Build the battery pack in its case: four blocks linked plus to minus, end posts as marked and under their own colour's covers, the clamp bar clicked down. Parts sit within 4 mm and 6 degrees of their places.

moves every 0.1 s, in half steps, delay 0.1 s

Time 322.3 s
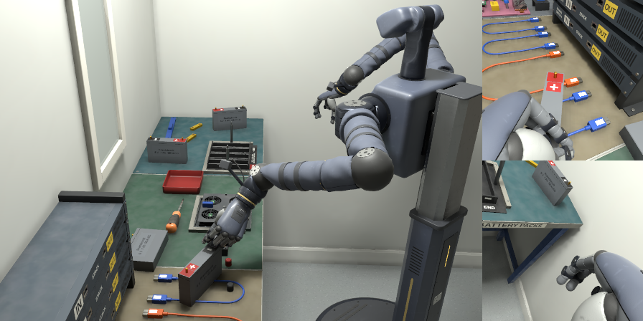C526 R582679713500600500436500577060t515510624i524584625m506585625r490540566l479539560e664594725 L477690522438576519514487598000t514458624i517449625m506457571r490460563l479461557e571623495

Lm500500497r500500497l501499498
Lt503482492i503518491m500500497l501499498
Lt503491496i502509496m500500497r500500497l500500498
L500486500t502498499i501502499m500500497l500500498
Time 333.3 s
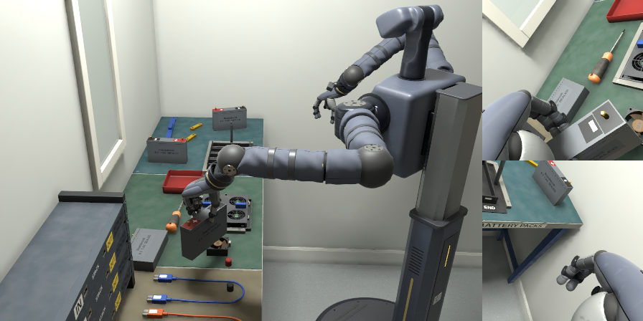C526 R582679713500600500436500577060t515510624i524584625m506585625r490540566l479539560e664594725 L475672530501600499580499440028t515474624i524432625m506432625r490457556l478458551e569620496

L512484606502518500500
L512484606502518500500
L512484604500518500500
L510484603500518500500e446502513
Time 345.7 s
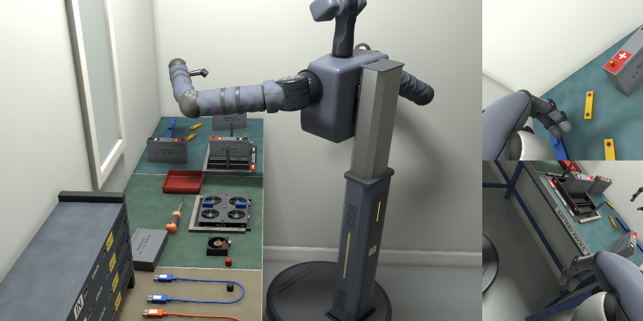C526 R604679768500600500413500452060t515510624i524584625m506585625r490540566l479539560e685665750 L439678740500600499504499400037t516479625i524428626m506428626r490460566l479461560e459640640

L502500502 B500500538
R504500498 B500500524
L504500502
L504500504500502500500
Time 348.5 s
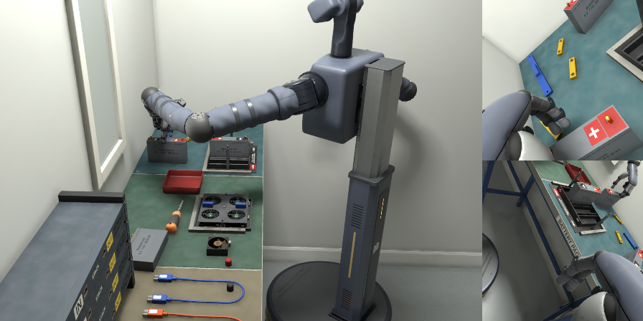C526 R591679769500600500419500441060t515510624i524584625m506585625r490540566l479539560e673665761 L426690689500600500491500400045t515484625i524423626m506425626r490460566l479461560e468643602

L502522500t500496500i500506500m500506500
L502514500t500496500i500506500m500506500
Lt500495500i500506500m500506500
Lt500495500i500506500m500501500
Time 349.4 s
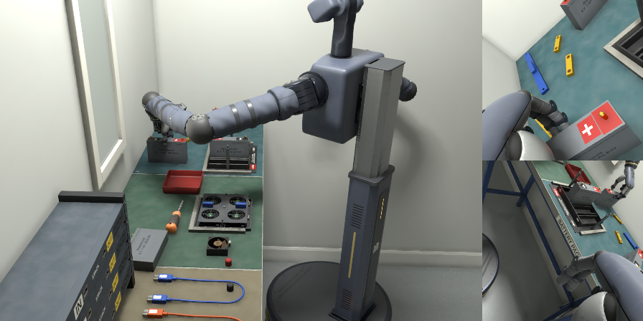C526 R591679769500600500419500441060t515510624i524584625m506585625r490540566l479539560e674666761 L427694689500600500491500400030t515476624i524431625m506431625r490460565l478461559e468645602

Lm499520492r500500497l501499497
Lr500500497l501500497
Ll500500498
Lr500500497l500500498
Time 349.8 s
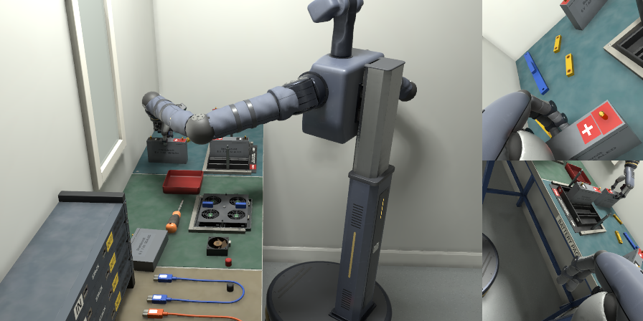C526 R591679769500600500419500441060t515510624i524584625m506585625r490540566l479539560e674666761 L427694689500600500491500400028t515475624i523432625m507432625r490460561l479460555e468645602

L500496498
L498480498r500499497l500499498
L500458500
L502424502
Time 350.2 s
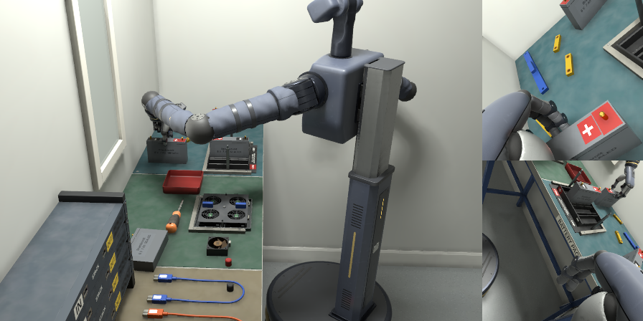C526 R590679769500600500419500441060t515510624i524584625m506585625r490540566l479539560e673666761 L426691688500600499491499400028t515475624i523432625m507432626r491459558l479460553e468644602

L508400505502500500500r499499498l500499498
L521386506
L537392510500498500500
L557412514r500498499l500499500e499468492
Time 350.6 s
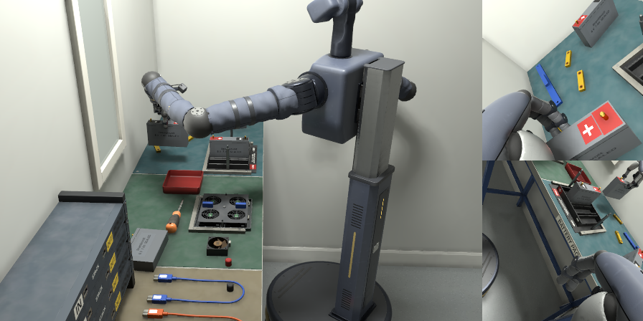C526 R591679769500600500419500441060t515510624i524584625m506585625r490540566l479539560e673665761 L430670690500600500491500400028t515475624i523432625m507432626r490458556l478459551e467638601

L577434518e504476484
L592458521500498500500e503486488
L598476522e503490490
L600488522498498500500
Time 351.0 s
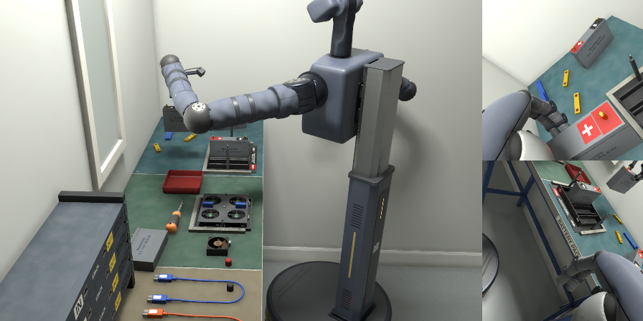C526 R591679769500600500419500441060t515510624i524584625m506585625r490540566l479539560e673665761 L446662694500600499493499400028t515475624i523432625m507432626r490457555l478458551e468634599

L600490524
L600492524500498500500
L600492524
L598496522500498498500
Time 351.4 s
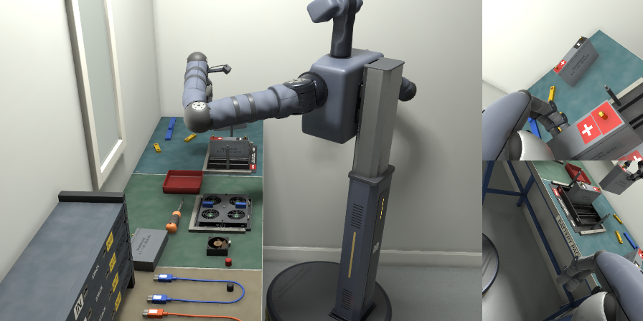C526 R591679769500600500419500441060t515510624i524584625m506585625r490540566l479539560e674666761 L471661700499600498494498400028t515475624i523432625m507432626r490457555l478458551e467634600

L590504521
L569526515500498500500
L545550509
L522568504e502524496
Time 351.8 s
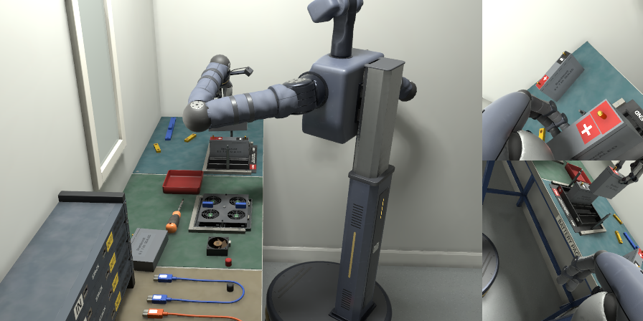C526 R591679769500600500419500441060t515510624i524584625m506585625r490540566l479539560e673666761 L486666703500600498495498400028t515475624i523432625m507432626r490457555l478458551e466635604

L506574501e505524488
L502558498e505520488
L502536498e505514494
L502512498e502506498
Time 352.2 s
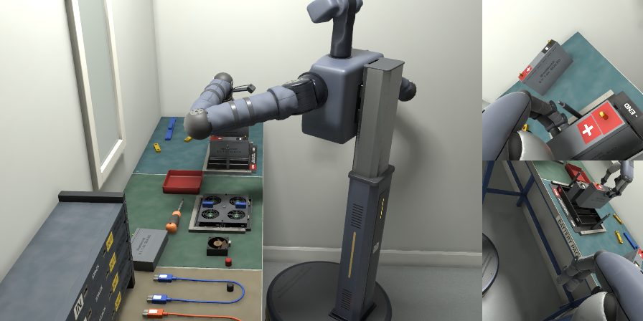C526 R591678769500600500419500441060t515510624i524584625m506585625r490540566l479539560e673666761 L487683704500600498495498400028t515475624i523432625m507432626r490457555l478458551e467642603

hold
L502492500
hold
hold
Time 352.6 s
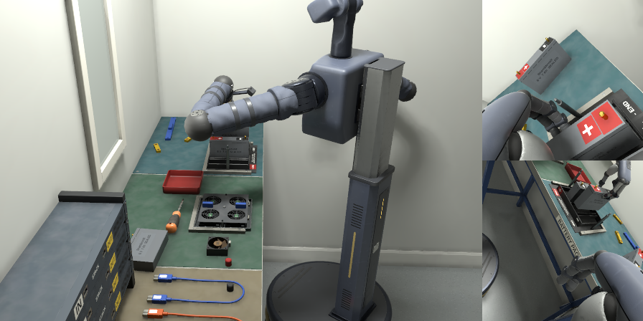C526 R591679769500600500419500441060t515510624i524584625m506585625r490540566l479539560e673666761 L487684704500600498495498400028t515475624i523432625m507432626r490457555l478458551e467642602

L504494500500500502500
L506496501
L504506500
L502514500
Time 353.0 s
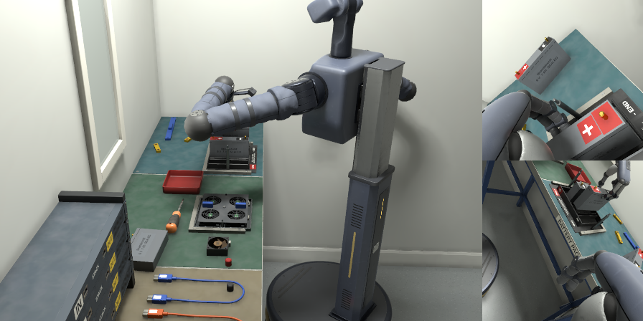C526 R591679769500600500419500441060t515510624i524584625m506585625r490540566l479539560e673666761 L488685704499600498495498400028t515475624i523432625m507432626r490457555l478458551e467643603

L502520500
L502520500
L502520498
L502518498502500502500
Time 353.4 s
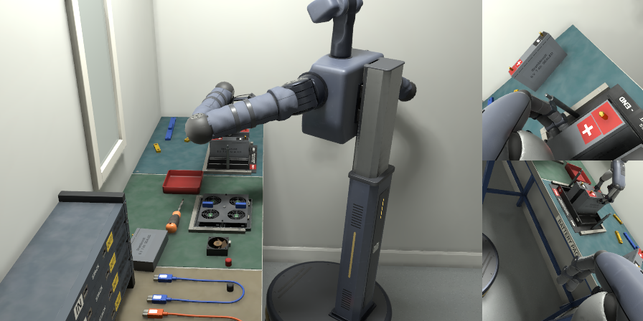C526 R591679769500600500419500441060t515510624i524584625m506585625r490540566l479539560e673666761 L488690704499600498495498400028t515475624i523432625m507432626r490457555l478458551e468645603

L502508498
hold
hold
L502502500t502472490i499515496m499515494
Lt500490498i500505499m500505498
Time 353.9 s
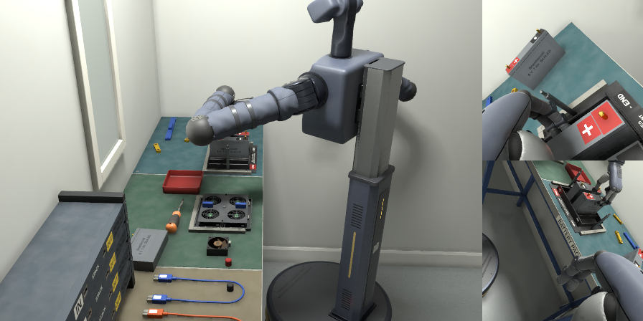C526 R591679769500600500419500441060t515510624i524584625m506585625r490540566l479539560e673666761 L488693704498600499495499400028t515475624i524432625m507432625r490457555l478458551e468646602

Lt500501500i500499500m500499500
Lt500502500i499498500m500498500
Lt500503500i499497500m500497500
L500500498t500503500i500496500m500496500
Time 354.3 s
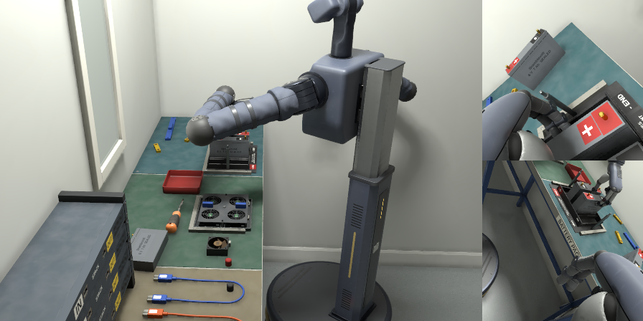C526 R591679769500600500419500441060t515510624i524584625m506585625r490540566l479539560e673666761 L488693704498600499495499400033t515478624i523430625m507430626r490457555l478458551e468646602

Lt500504500m500497500r500502504l501502503
Lt501503500i500499500l500501503
Lr500502507l500501504
Lt501501500i500501500r500500504l500501502
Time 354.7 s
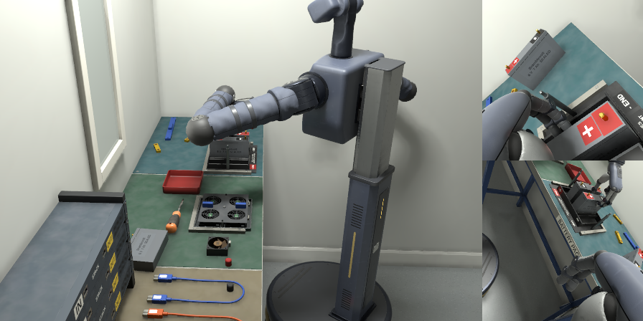C526 R591679769500600500419500441060t515510624i524584625m506585625r490540566l479539560e674666761 L488693704498600499495499400037t515479624i523427625m507427626r490459560l478459554e468646602

Lm500501500r500500502l501502504
Lr500500502
Ll501501503
Lr500500502
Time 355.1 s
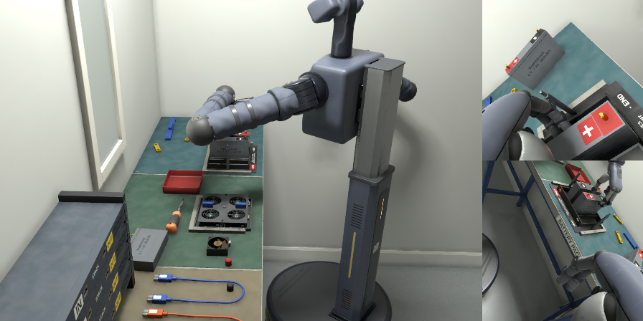C526 R591679769500600500419500441060t515510624i524584625m506585625r490540566l479539560e674666761 L488693704498600499495499400036t515479624i523428625m507428626r490459564l479461558e468646602

Lr500500502l500500501e506518501
Le512538501
Lr500501501l500500501e516550502
L500500500500500500500r500501501e516552504
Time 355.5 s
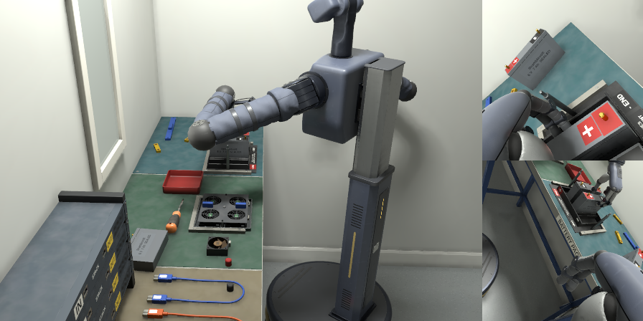C526 R591679769500600500419500441060t515510624i524584625m506585625r490540566l479539560e673665761 L488693704498600499495499400036t515479624i523428625m507428626r490459565l479461559e469650602

Le520554506
Le521556508
Lt500502501e525558511
Le529560515
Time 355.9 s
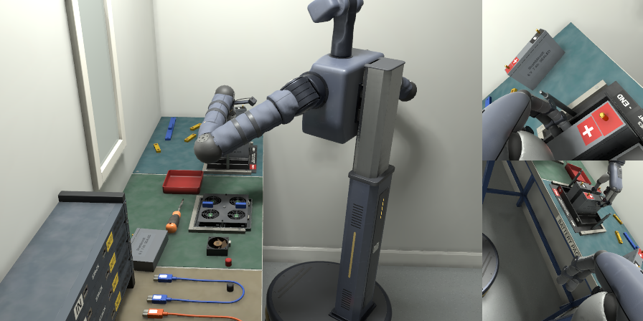C526 R591679769500600500419500441060t515510624i524584625m506585625r490540566l479539560e673666761 L488693704499600499495499400036t515479624i523428625m507428626r490460566l479461560e473662604

Le531560515
Le534562521
Lt500501500e534556523
hold
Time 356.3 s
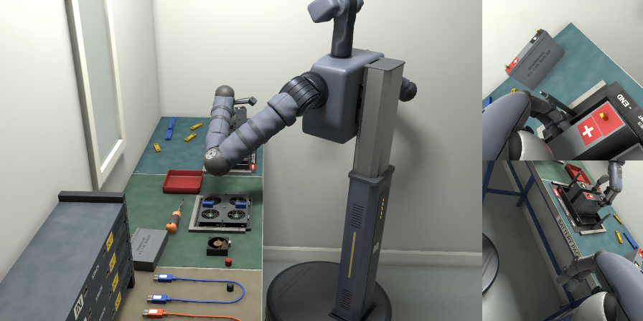C526 R591679769500600500419500441060t515510624i524584625m506585625r490540566l479539560e674666761 L488693704499600499495499400036t515479625i523428625m507428626r490460566l479461560e482678609

hold
L498480498t500503500i500498500m500498500
L499460494t500512499i500490500m500490500
L492450477500494500500t500523499i500482500m500482500e488484497
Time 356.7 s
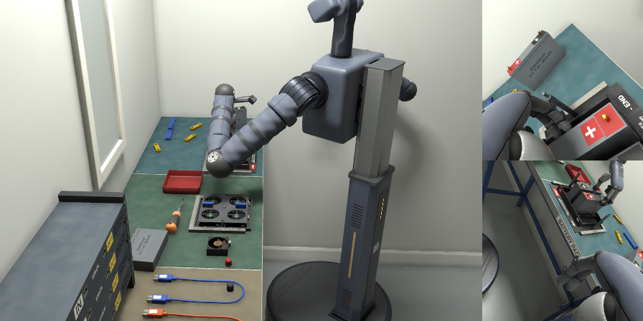C526 R591679769500600500419500441060t515510624i524584625m506585625r490540566l479539560e673666761 L488690704499600499495499400038t515480625i523427625m507427626r490460566l479461560e482678610

L486450458500488500500t500528499i500476500m500476500
L477470431500482500500t500524498i500476499m500475499
L467494408500478500500t500513498
L464506398500474498500t500505499
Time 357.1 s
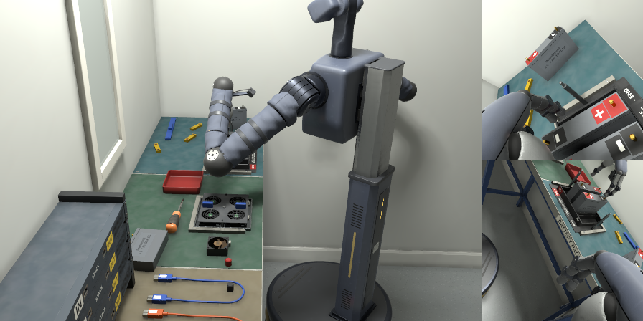C526 R591679769500600500419500441060t515510624i524584625m506585625r490540566l479539560e673666761 L484682692498600499506499400096t515510623i524397625m507398626r490460566l479461560e481674603

L464508398500474498500e551440370
L469506408500476500500e561456395
L470506417500478502500e571498429
L469508412500476500500e586532448
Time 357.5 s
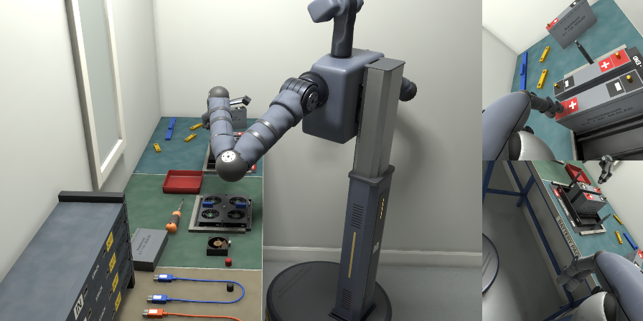C526 R591678769500600500419500441060t515510624i524584625m506585625r490540566l479539560e673665761 L476683671499600499525500403096t515513623i523396625m507394625r490460566l479461560e492663576

L463510404498474500500e590546465
L462510398498474500500
L462510396498474500500
L464510396498472500500
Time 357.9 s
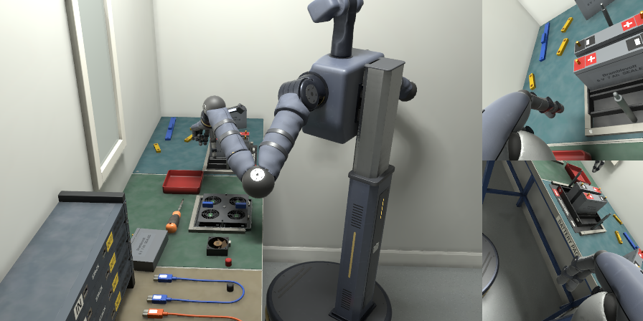C526 R591679769500600500419500441060t515510624i524584625m506585625r490540566l479539560e674666761 L468685649499600500543500410096t515513623i523396625m507394625r490460566l479461560e511671567

L464510396498472500500
L464512396498472498500
L464512396500472498500
L464512398500474500500
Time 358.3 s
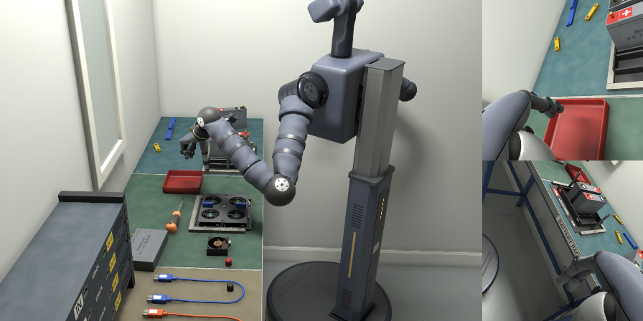C526 R591679769500600500419500441060t515510624i524584625m506585625r490540566l479539560e673666761 L461687627500600499561500421096t515513623i523396625m507394625r490460566l479461560e527677565

L464510398498474500500
L464510398498472500500
L464510398500472500500
L464510398500474500500
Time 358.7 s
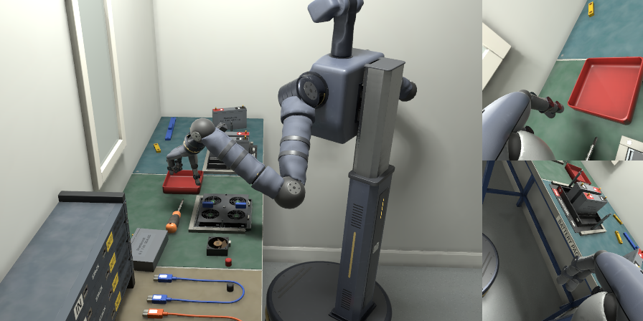C526 R591679769500600500419500441060t515510624i524584625m506585625r490540566l479539560e673666761 L453688604500600500576500435096t515513623i523396625m507394625r490460566l479461560e534679565

L464510398498474500500
L464510400498474500500
L464510400500472500500
L464508400500472500500
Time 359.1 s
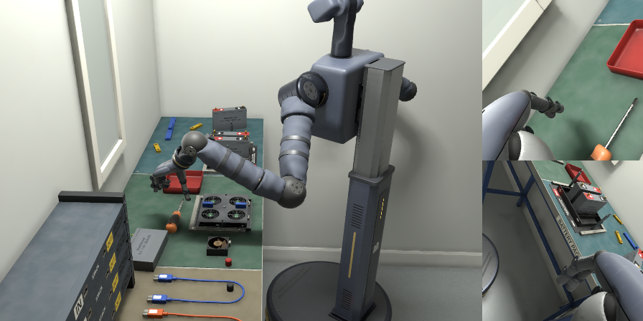C526 R591679769500600500419500441060t515510624i524584625m506585625r490540566l479539560e674666761 L445691581500600500587500451096t515513623i523396625m507394625r490460566l479461560e534678565

L464508400500474500500
L464508400498474502500
L464508400498474502500
L465514404498474500500
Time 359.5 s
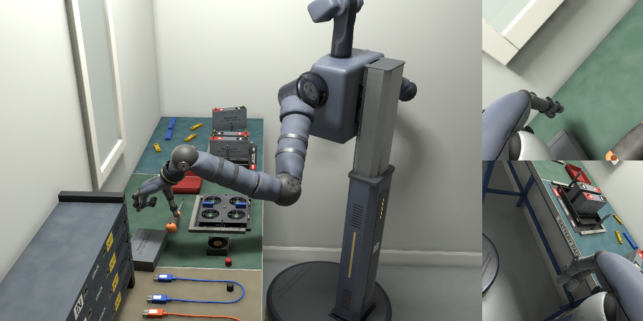C526 R591679769500600500419500441060t515510624i524584625m506585625r490540566l479539560e674666761 L437692559500600500595500470096t515513623i523396625m507394625r490460566l479461560e530676563

L467522410500476500500
L475528431500482502500
L486534462498490502500
L493526485
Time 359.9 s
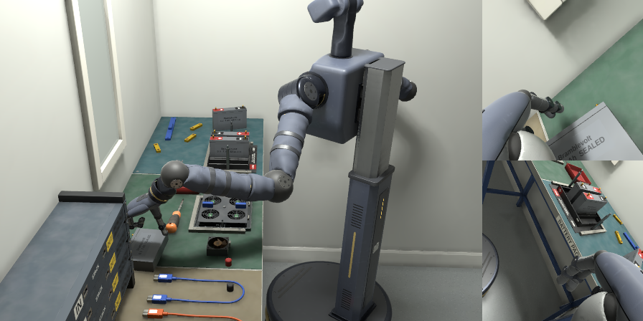C526 R591679769500600500419500441060t515510624i524584625m506585625r490540566l479539560e674666761 L431698541500600501599500485096t515513623i523396625m507394625r490460566l479461560e524672562

L498510498498498500500
hold
hold
L500502500
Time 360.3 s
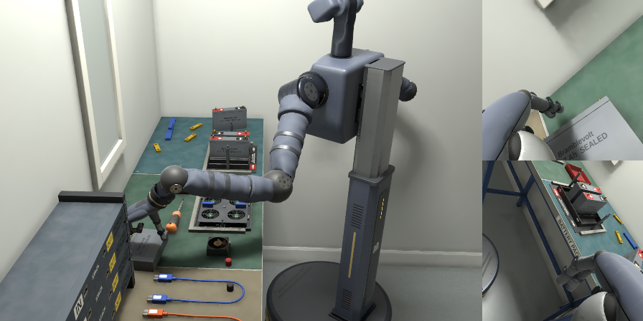C526 R591679769500600500419500441060t515510624i524584625m506585625r490540566l479539560e674666761 L430700540500600500599500487096t515513623i523396625m507394625r490460566l479461560e524673563

L502516500
L504528500
L502532500
L500530500
